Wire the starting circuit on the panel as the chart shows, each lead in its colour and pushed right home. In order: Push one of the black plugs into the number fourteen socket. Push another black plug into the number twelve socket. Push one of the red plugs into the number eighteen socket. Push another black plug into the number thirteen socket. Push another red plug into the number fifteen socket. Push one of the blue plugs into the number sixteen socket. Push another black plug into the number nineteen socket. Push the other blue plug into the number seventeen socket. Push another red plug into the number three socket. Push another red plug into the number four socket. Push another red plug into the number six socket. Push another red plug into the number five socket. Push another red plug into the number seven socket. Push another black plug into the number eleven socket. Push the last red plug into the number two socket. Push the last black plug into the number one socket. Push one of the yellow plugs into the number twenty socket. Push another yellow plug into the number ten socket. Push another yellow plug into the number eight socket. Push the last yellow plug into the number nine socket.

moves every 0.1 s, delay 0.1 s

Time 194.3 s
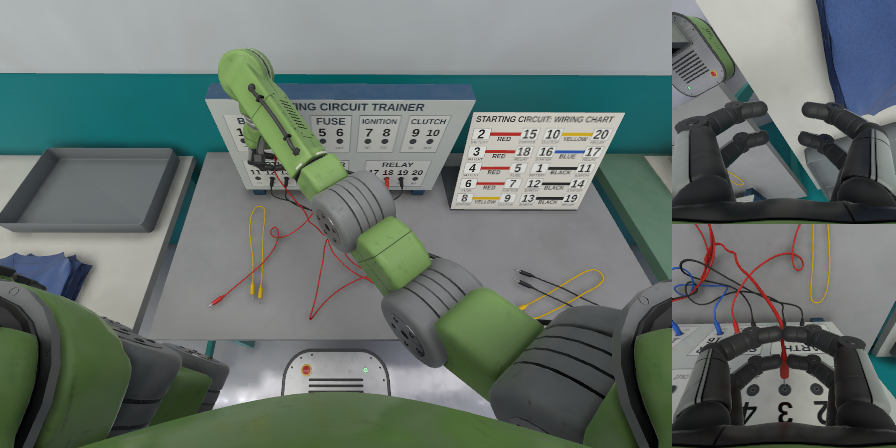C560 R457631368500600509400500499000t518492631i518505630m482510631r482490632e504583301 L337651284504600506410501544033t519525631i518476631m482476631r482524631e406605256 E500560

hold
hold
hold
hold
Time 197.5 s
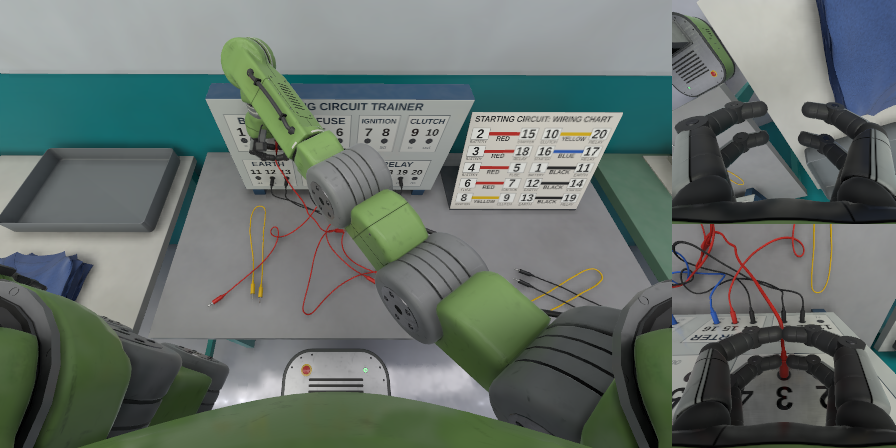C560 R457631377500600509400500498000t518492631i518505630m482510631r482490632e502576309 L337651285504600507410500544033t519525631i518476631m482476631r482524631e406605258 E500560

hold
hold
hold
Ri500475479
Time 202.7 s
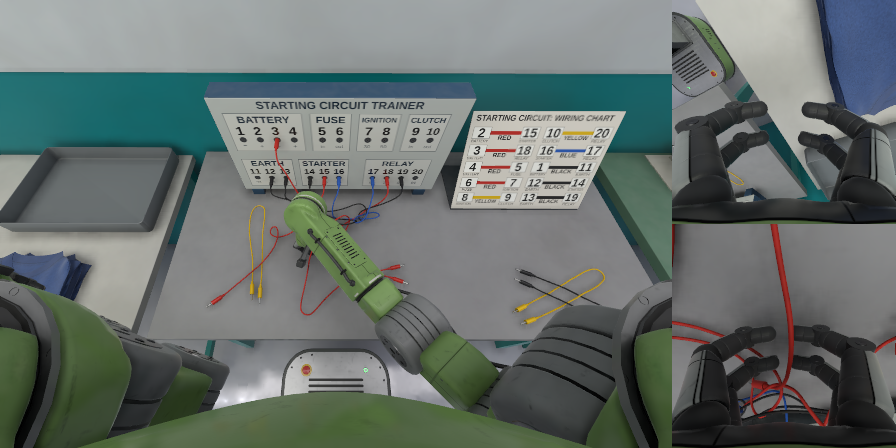C560 R483684333504599512405500532010t518486631i518512631m482512630r482487630e529618265 L337650284504600506410500544033t519525631i518476631m482476631r482524631e406604256 E500560

Rt500504500i500495500m500495500r500505500
Rt500504500i500495500m500495500r500505500
Rt500504500i500495500m500495500r500505500
Rt500504500i500495500m500495500r500505500
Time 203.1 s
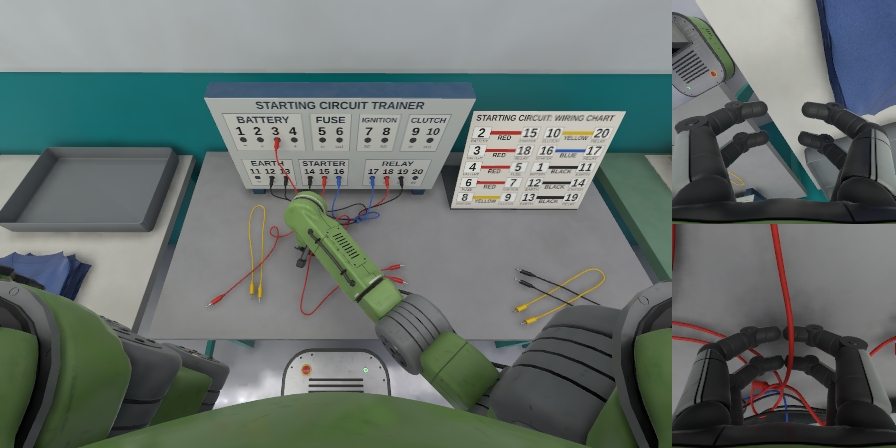C560 R483684333504599512405500532000t518491631i518506631m482507631r482492631e529618265 L337650284504600506410500544033t519525631i518476631m482476631r482524631e406604256 E500560

Rt500505500i500495500m500495500r500505500
Rt500505499i500495499m500494499r500506499
Rt500506499r500507499
R500499499t500506498i500495498
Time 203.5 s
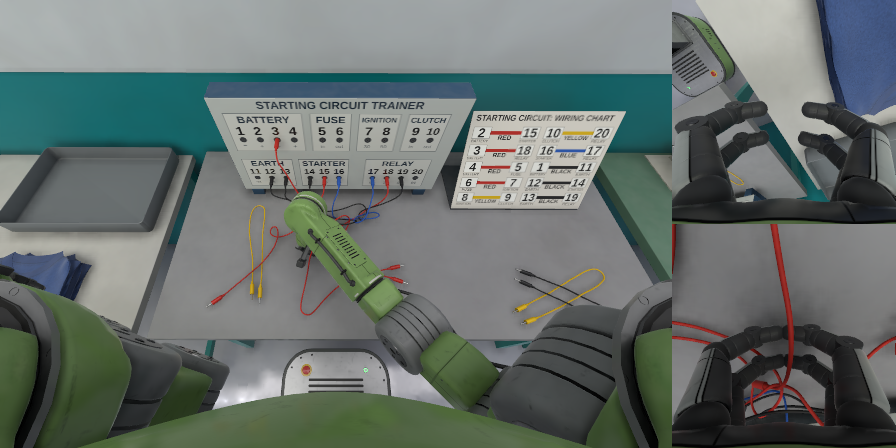C560 R483684333504599512405500532000t518493632i518505633m482506633r482494633e529618265 L337650284504600506410500544033t519525631i518476631m482476631r482524631e406604256 E500560

R495498496500502500500t500507498
R488497493500503500500t500507495i500489493m500488492r500511492
R480495490499505501500t500513489i500479484m500478484r500521483
R476494488499506501500t500519483i500471474m500471474r500529474
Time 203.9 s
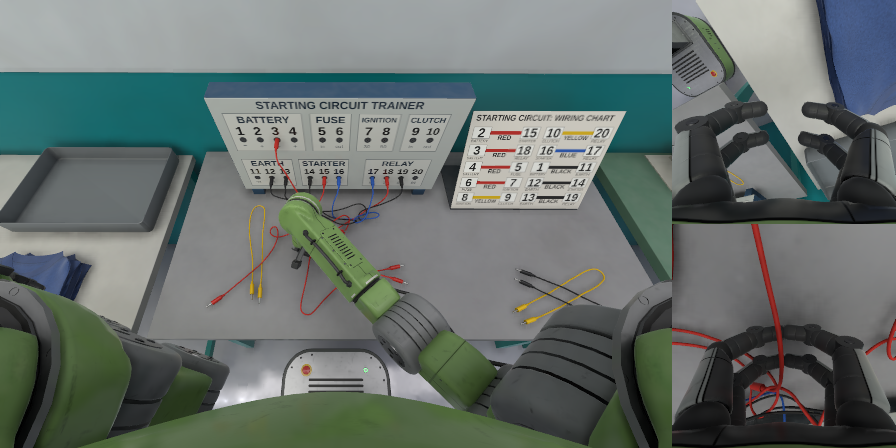C560 R480683331505599511406500534000t518495633i518506633m482506633r482495633e528618265 L337650284504600506410500544033t519525631i518476631m482476631r482524631e406604256 E500560

R475495485499507501500t500520483i500469473m500469473r500530473
R477496483498508501500
R479498479498509501500t500519484i500470474
R481498478498509501500
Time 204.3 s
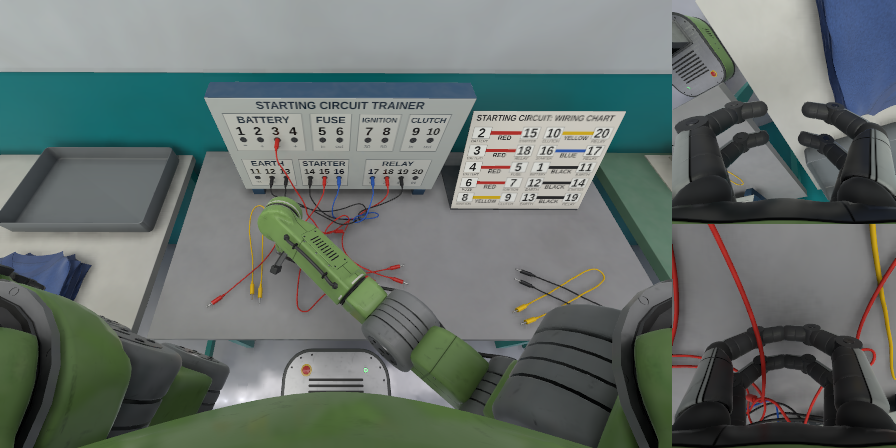C560 R470682325505600509410500544000t518496631i518505632m482505632r482496632e524615266 L337650284504600506410500544033t519525631i518476631m482476631r482524631e406604256 E500560

R483500476499508501500
R484500476499507501500
R486500478499506501500
R488499482499505501500
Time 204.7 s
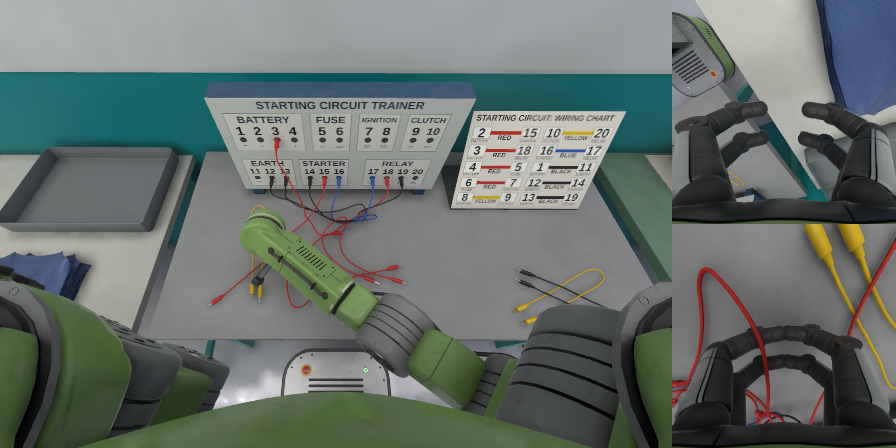C560 R463682315505600507416500554000t518496631i518505632m482505632r482495632e521614264 L337650284504600506410500544033t519525631i518476631m482476631r482524631e406604256 E500560

R493500489
hold
hold
R501499499
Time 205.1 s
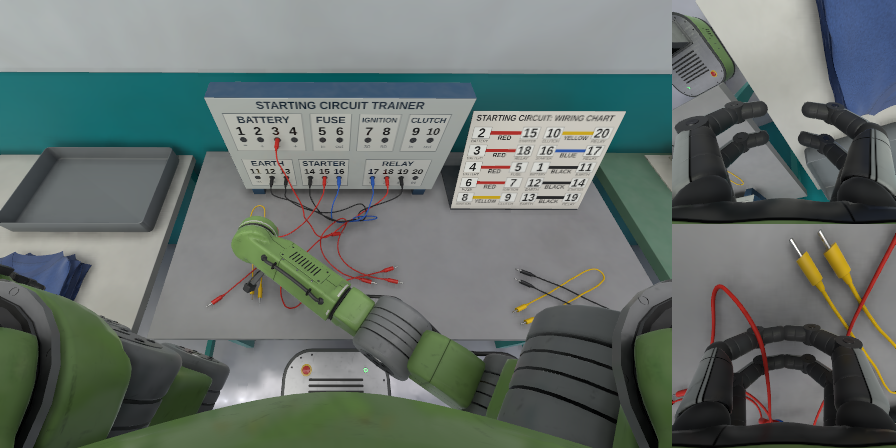C560 R460682312504600506418500557000t518496631i518505632m482505632r482495632e520613263 L337650284504600506410500544033t519525631i518476631m482476631r482524631e406604256 E500560

hold
hold
R500499499
hold
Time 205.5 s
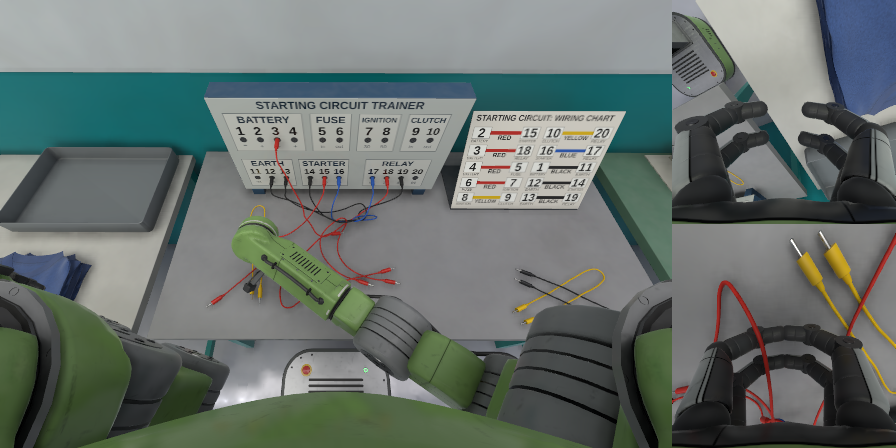C560 R460682312504600506418500557000t518496631i518505632m482505632r482495632e520613263 L337650284504600506410500544033t519525631i518476631m482476631r482524631e406604256 E500560

R500499499
hold
hold
hold
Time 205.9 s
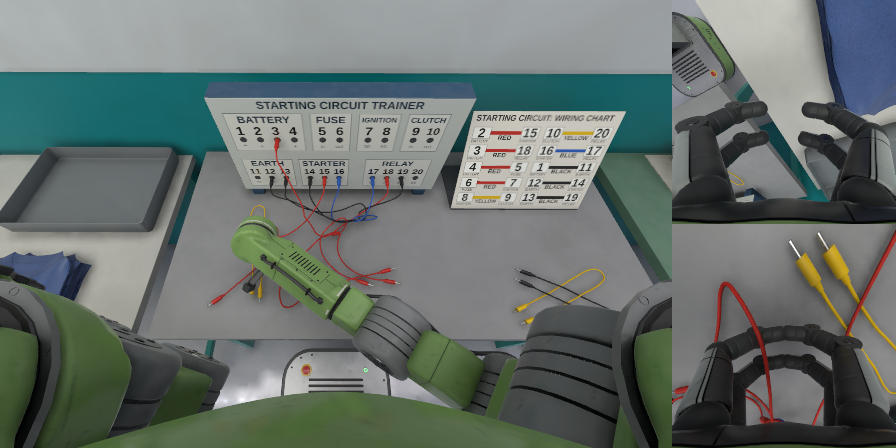C560 R460682312504600506418500557000t518496631i518505632m482505632r482495632e520613263 L337650284504600506410500544033t519525631i518476631m482476631r482524631e406604256 E500560

hold
hold
hold
hold
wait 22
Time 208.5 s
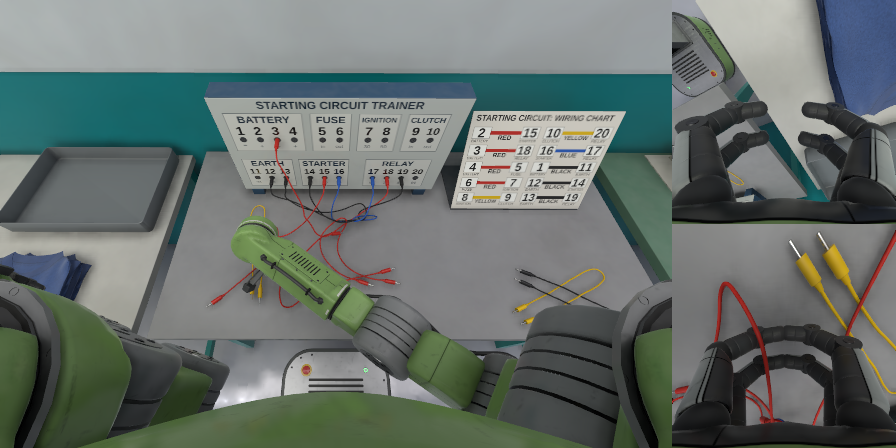C560 R460682312504600506418500557000t518496631i518505632m482505632r482495632e520613263 L337650284504600506410500544033t519525631i518476631m482476631r482524631e406604256 E500560

R504498501m500471474r500529474e501493500
R508496503t500512489i500478482m500478482r500522482e503493501
R512494505497501503500t500498497i500497493m500497493r500503493e507496502
R516494508494502505500t500487500i500512498m500513498r500487498e510500505
R521493517493504505500t500485502i500515500m500515500r500485500
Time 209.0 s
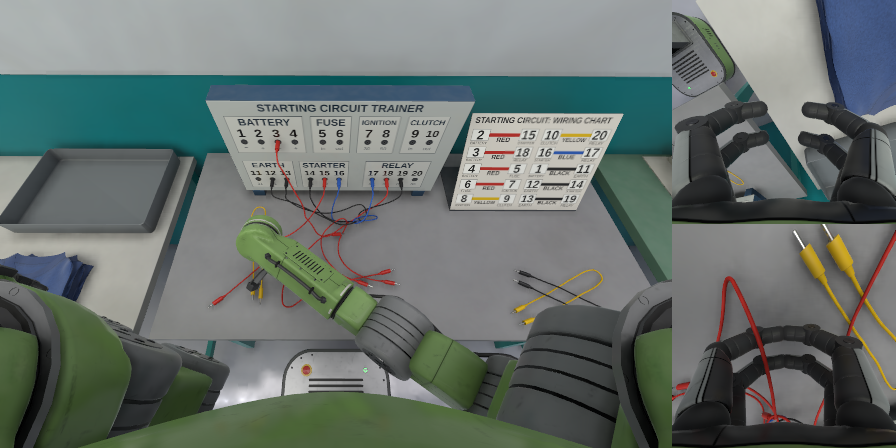C560 R462682313503600504418500557000t518494630i518505631m482505631r482495631e522613263 L337652284504600506410501544033t519525631i518476631m482476631r482524631e407605256 E500560

R524495523494504504500i500514502m500513502r500487502
R520496522496503503500t500495500r500493501
R514498515
R508499508
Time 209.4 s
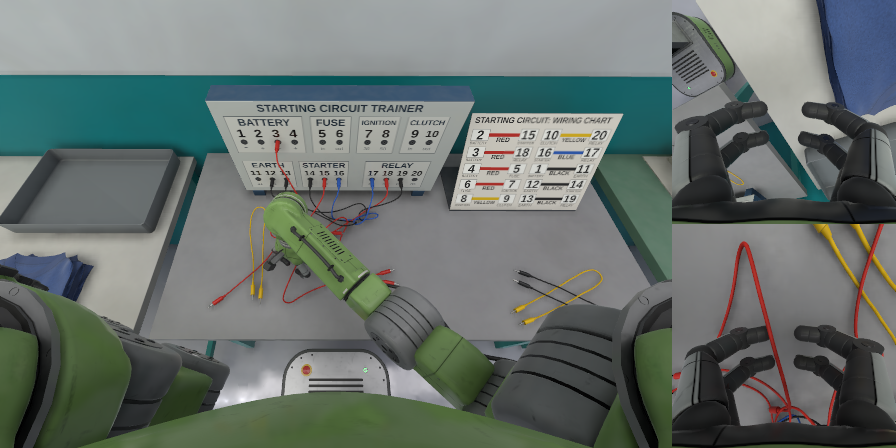C560 R470680321497600496421500561023t518480632i518519631m482519631r482481631e525613267 L337652284504600506410500544033t519525631i518476631m482476631r482524631e406605256 E500560

R504499503
hold
hold
R501499499
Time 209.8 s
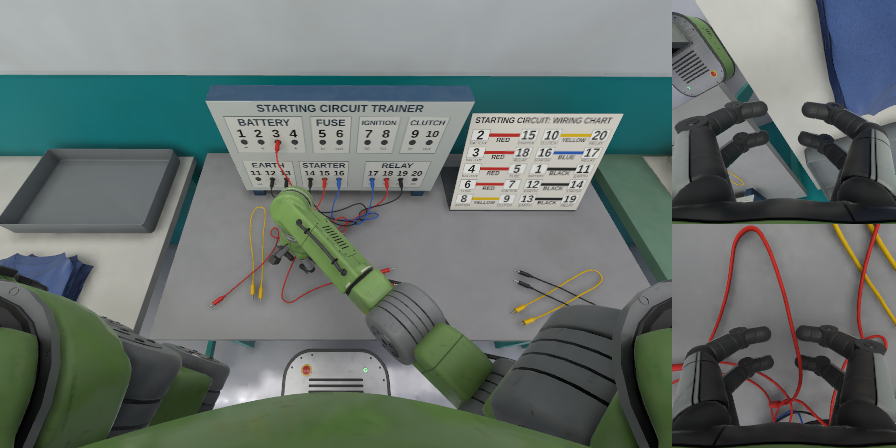C560 R472680324497600496421500561024t518480631i518520631m482519631r482480631e525613268 L337652284504600506410500544033t519525631i518476631m482476631r482524631e406605256 E500560

hold
hold
hold
R498500500506497496500
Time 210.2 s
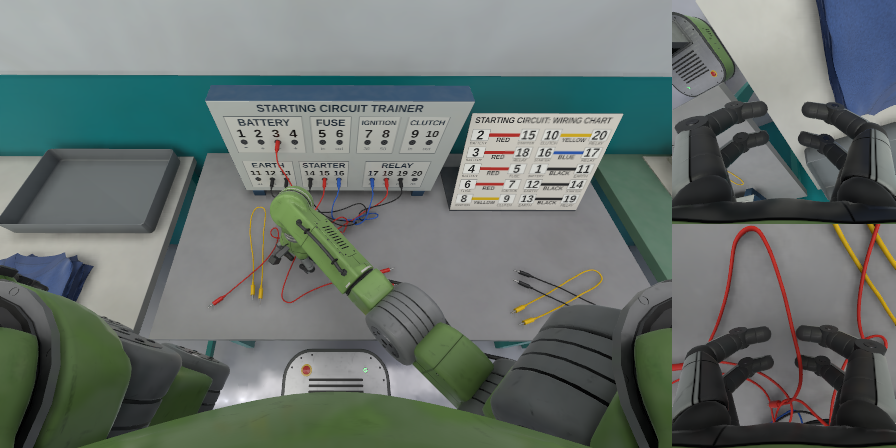C560 R472680323497600496421500561024t518480631i518520631m482519631r482480631e525613268 L337652284504600506410500544033t519525631i518476631m482476631r482524631e406605256 E500560

R496500502511494493500t500503500i500497500m500498500r500503500
R495500502513493491500t500504498i500496498m500496498r500504498
R496500502512493491500t500502500i500498500m500498500r500502500
R498499502508496494500t500502499i500497498m500496498r500504498
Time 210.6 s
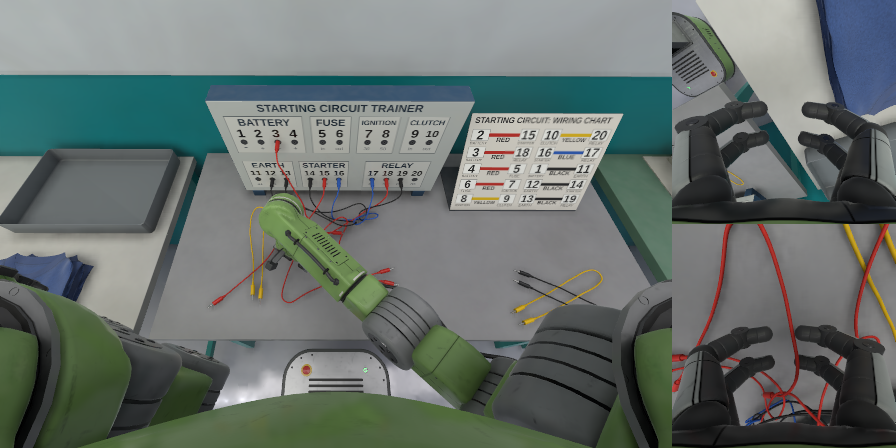C560 R471681325505600507417500556020t518482630i518518630m482518630r482482630e523614266 L337652284504600506410500544033t519525631i518476631m482476631r482524631e406605256 E500560

R500500501504498498500t500505498i500493497m500493497r500507497
R501500499t501500500i500499500m500499500r500501500
Rt500500501i500500502m500500502r500500502
Rt500502502i500498503m500498503r500502503
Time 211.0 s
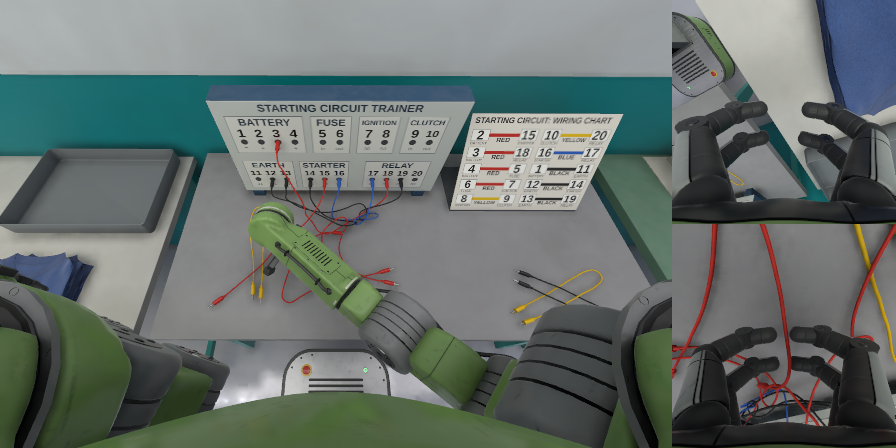C560 R470681326509598515415500552011t518486629i518513628m482513628r482487628e523614265 L337652284504600506410500544033t519525631i518476631m482476631r482524631e407605256 E500560

hold
Rt500505500i500495500m500495500r500505500
Rt500505500i500494500m500494500r500506500
Ri500495500m500494500r500506500
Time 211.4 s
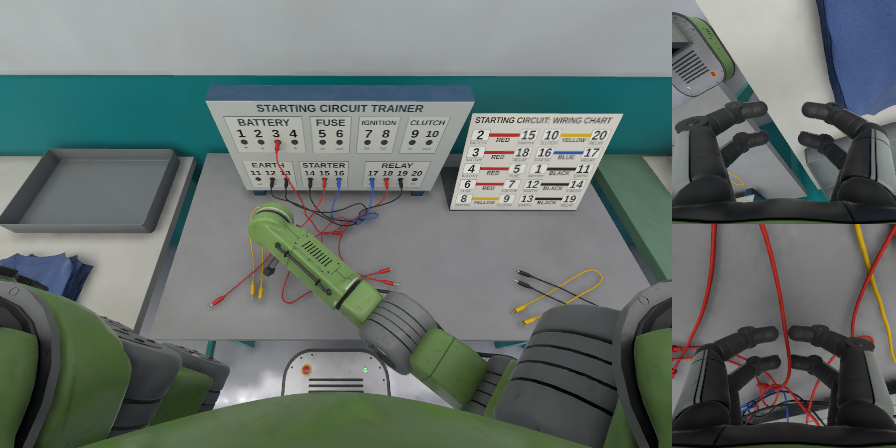C560 R470681326509598515415500552007t518488631i518512631m482511631r482489631e522614265 L337652284504600506410500544033t519525631i518476631m482476631r482524631e406605256 E500560

Rt500504500i500495500m500495500r500505500
Rt500504499i500494499m500494499r500506499
Rt500505499i500494499m500494499r500506499
Rt500501499i500497498m500497498r500503498
Rt500509494i500486491m500487491r500513491
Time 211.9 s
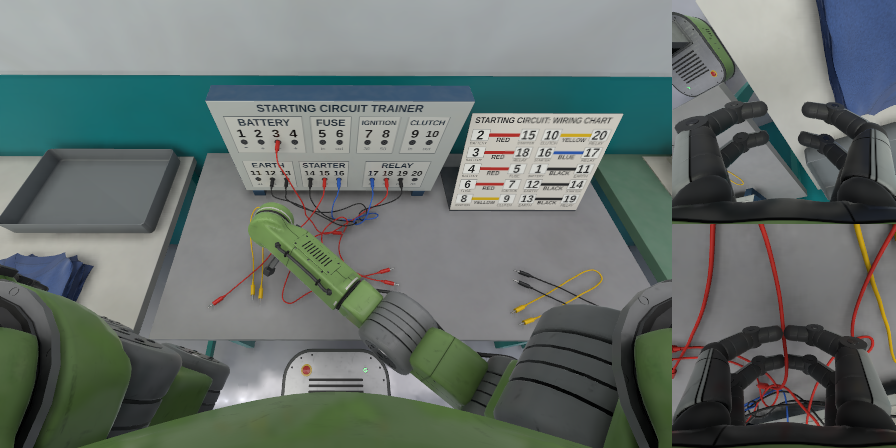C560 R470681326509598515415500552000t518492632i518508632m482506632r482494632e522614265 L337652284504600506410500544033t519525631i518476631m482476631r482524631e406605256 E500560

Rt500516488i500477481m500477481r500523481
Rt500520484i500471475m500472475r500528475
R498499494t500517487i500474478
R494499488499500501500
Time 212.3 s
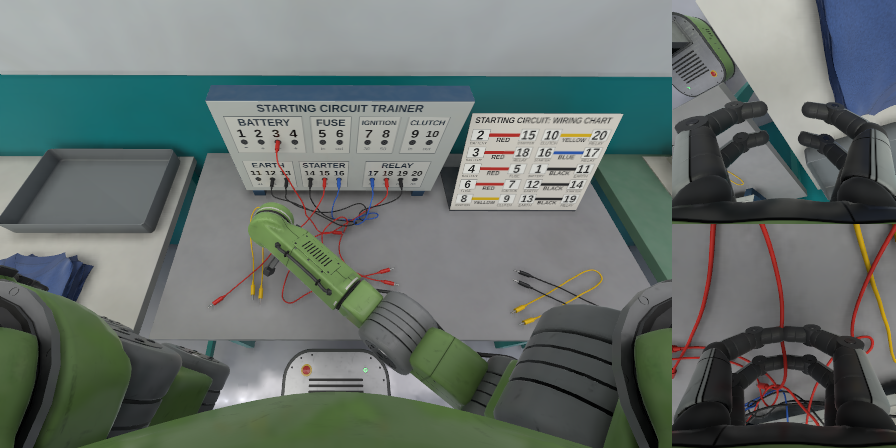C560 R470681326509598515415500552000t518496629i518504629m482506631r482494631e522614265 L337652284504600506410500544033t519525631i518476631m482476631r482524631e406605256 E500560

R489498482498501501500m500473477r500527477
R487498478498501501500
R486498476498500502500
R488499475497500502500
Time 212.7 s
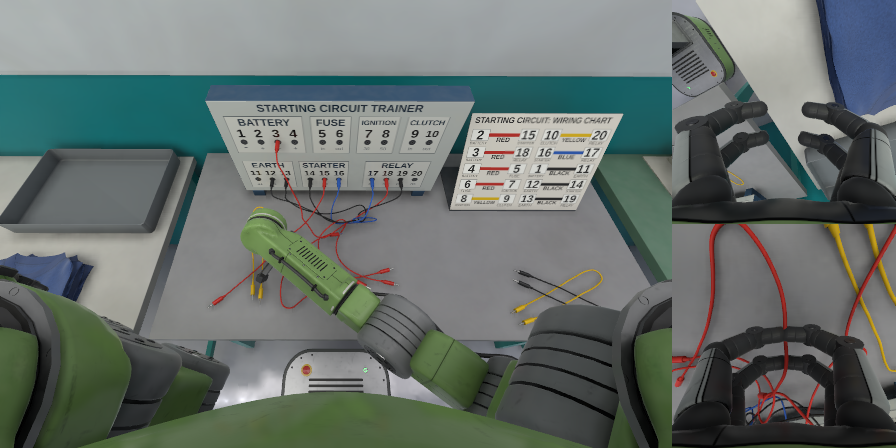C560 R466680319508599513415500553000t518496629i518505629m482505630r482495630e521614263 L337652284504600506410500544033t519525631i518476631m482476631r482524631e406605256 E500560

R490500475497501502500
R492501474497501502500
R495502473497500502500
R497503473497500502500
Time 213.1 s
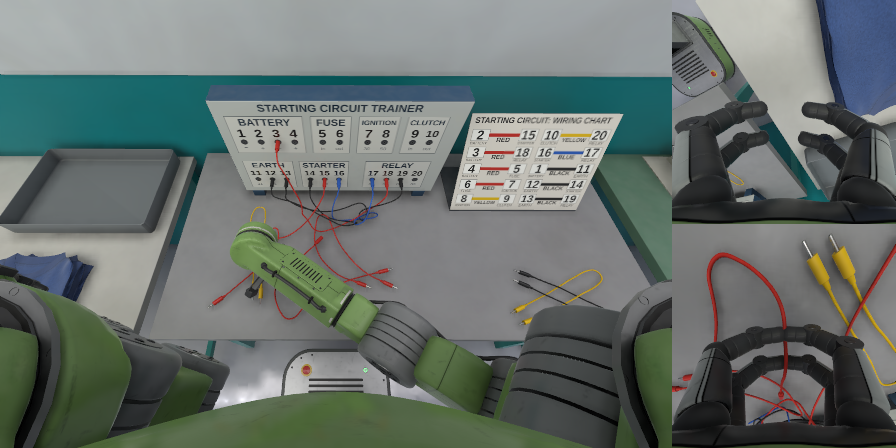C560 R461680309506599510416500554000t518496629i518505630m482505631r482495630e522613260 L337652284504600506410501544033t519525631i518476631m482476631r482524631e406605256 E500560

R499502476
R499502480498500501500
R499500488
hold
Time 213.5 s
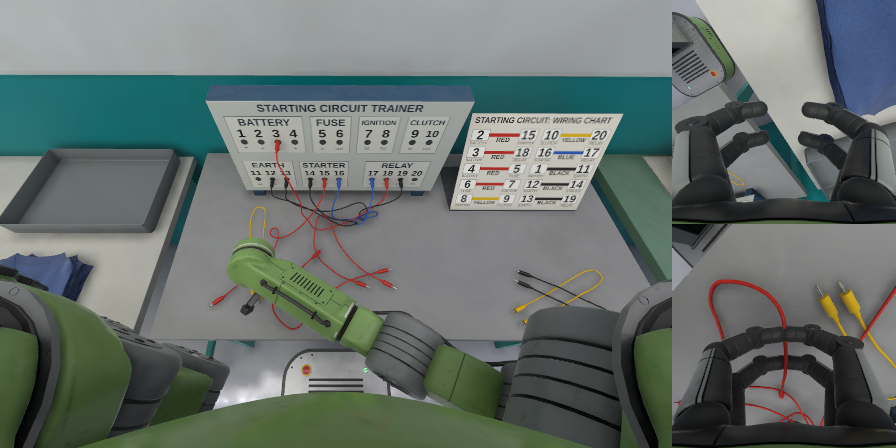C560 R460681300504600507416500554000t518496629i518505630m482505631r482495630e524614257 L337652284504600506410501544033t519525631i518476631m482476631r482524631e406605256 E500560

hold
R501500500
hold
hold
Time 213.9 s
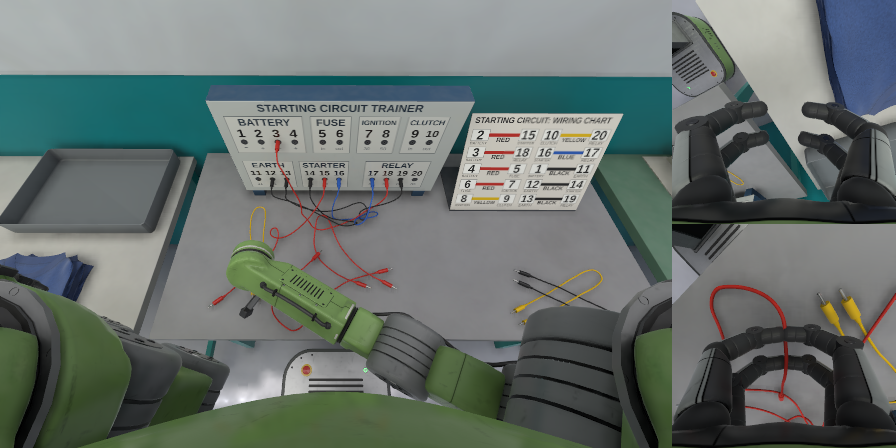C560 R460682298504600506416500554000t518496629i518505630m482505631r482495630e525614256 L337652284504600506410501544033t519525631i518476631m482476631r482524631e406605256 E500560

R501502493
R500505487499499500500
R499508482499497501500
R499509480499496501500
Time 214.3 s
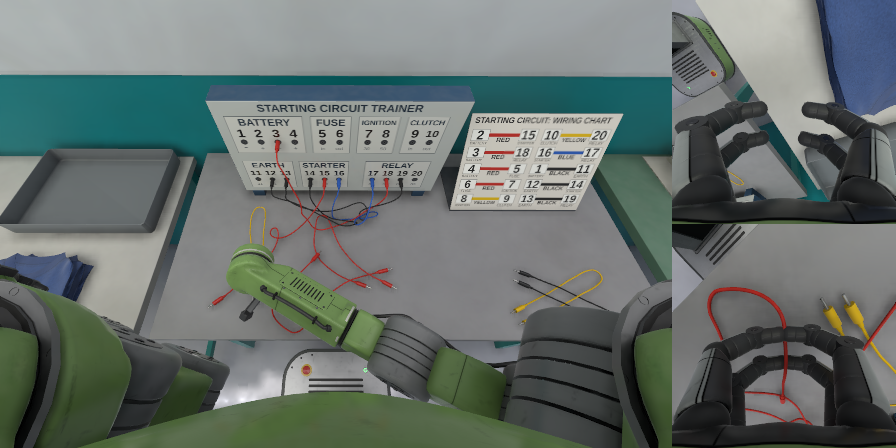C560 R460683296504600506415500553000t518496629i518505630m482505631r482495630e525614256 L337652284504600506410500544033t519525631i518476631m482476631r482524631e406605256 E500560

R500511479499496501500
R499512481498496501500
R500513487498497501500
R500511493499498501500t500515488i500475479
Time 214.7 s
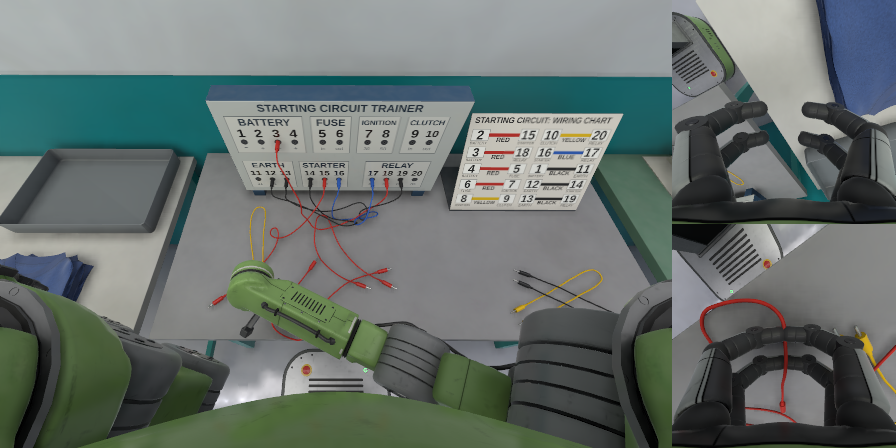C560 R459687288503600504412500548000t518496629i518505630m482505631r482495630e527616253 L337652284504600506410500544033t519525631i518476631m482476631r482524631e406605256 E500560

R500507497t500508493i500484487m500482485r500517485
Rt500493500i500503497m500503496r500497496
Rt500482503i500518501m500518500r500482500
Rt500480504i500521502m500519501r500481502
